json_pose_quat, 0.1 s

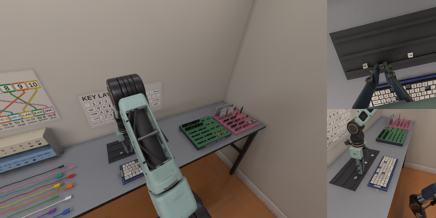R 563 -35 32, -1 0 -100, -12 -99 0, 15. Camera -7 84 716, 68 -47 -56, -57 -82 0
{"arm": {"position": [0.563, -0.035, 0.032], "rotation": [0.001, 0.998, -0.060, -0.004], "gripper": 0.015}}

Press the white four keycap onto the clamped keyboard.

{"arm": {"position": [0.563, -0.035, 0.040], "rotation": [0.002, 0.998, -0.061, -0.004], "gripper": 0.010}}
